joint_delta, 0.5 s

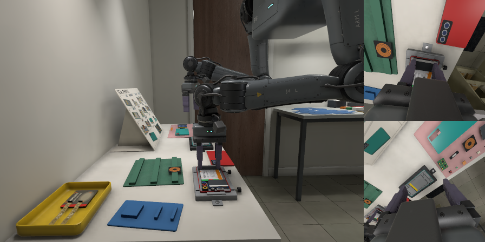R joints -15 7 -6 127 13 -112 25, 330 -249 162, 0 0 -100, -50 -87 0, 94. L joints -19 4 -10 110 -30 -90 -50, 299 160 34, 0 0 -100, -100 1 0, 44. Torso joints 559. Base. Camera 377 775 273, 0 -99 -17, -100 0 -3

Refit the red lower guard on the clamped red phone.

R501500500501500498500500 L507478515514495471484503
